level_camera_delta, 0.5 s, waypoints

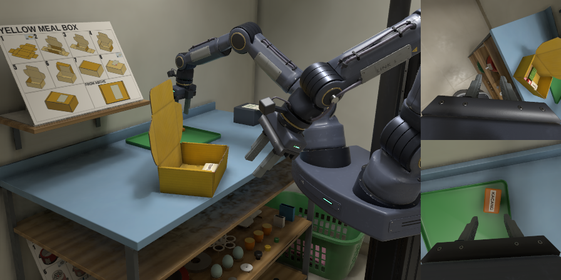R -122 434 1694, -13 98 14, 65 -2 76, 56. L 100 330 846, -52 82 23, -28 -42 86, 40. Base. Camera 1346, 0 31 95, 100 -1 0

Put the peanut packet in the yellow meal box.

R472506539500520503496 L500500500 B500500500
